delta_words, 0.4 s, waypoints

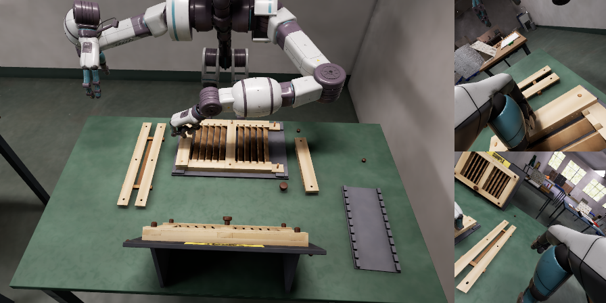R -499 776 1013, 0 100 0, -4 0 -100, 119, tips 21 -14 152, 30 130 154, 6 130 155. L -183 985 917, -3 100 2, 100 3 -4, 0, tips 30 -53 101, 26 -59 154, 8 -54 93. Base. Camera 1055, 0 76 65, 100 0 0

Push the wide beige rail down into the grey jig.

R right 1 tipaway 0t500500500i500500500m500500500 L down 7 tipaway 0t501499499i499499501m500500500 B500500500
